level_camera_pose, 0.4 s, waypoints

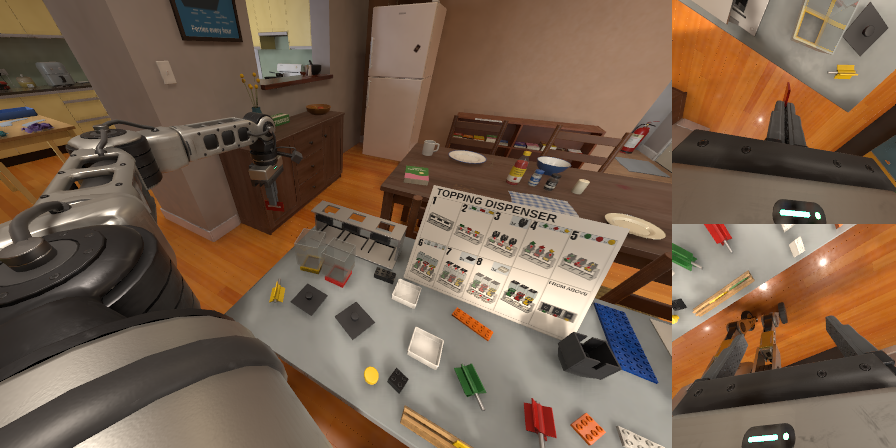R 346 321 -108, 0 100 0, 71 0 -71, 110. L -187 357 574, 0 100 0, -18 0 -98, 2. Base. Head 45 38. Camera 581, 0 61 79, 100 0 0
R587580223500600500571500429110 L453589394500600500482500402002 B500500500 E500500

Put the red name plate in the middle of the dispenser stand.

L453589394500600500481500402000 B500500495
